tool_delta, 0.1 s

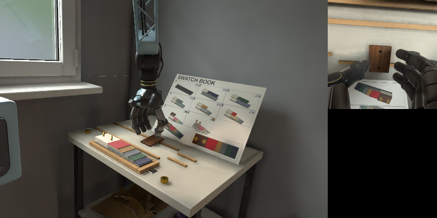R -28 302 863, 9 99 11, -76 0 65, 52, tips 0 -39 176, 30 37 178, 0 36 178, -30 37 178. Camera 1158, 2 24 97, 100 -9 0

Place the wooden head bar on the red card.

R500498506501500501499t500500500i500500500m500500500r500500500
